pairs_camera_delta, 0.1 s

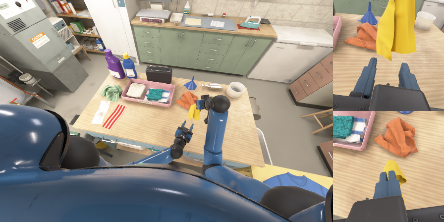R 196 -46 678, -10 -8 99, 99 -15 9, 3. L 145 91 739, 44 -54 72, 89 39 -25, 41. Base. Camera 850, 0 -53 -85

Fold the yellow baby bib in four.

R: position x=+0 y=+0 z=+0 grip=+3 | L: position x=+4 y=+2 z=+9 rotation rx=-0.2 ry=-0.1 rz=-0.1 | base forward=+0 left=+0 turn_left=+0.0
